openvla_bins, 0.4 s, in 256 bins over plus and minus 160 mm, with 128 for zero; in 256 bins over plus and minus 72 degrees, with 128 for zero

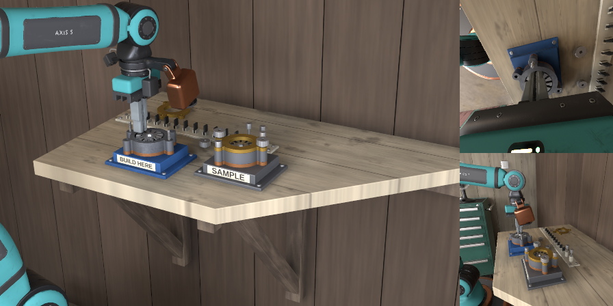R -194 -59 1652, 2 91 41, 50 -36 78, 3. Camera 712, -2 -91 -42

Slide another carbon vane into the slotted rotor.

128 129 129 128 128 128 0
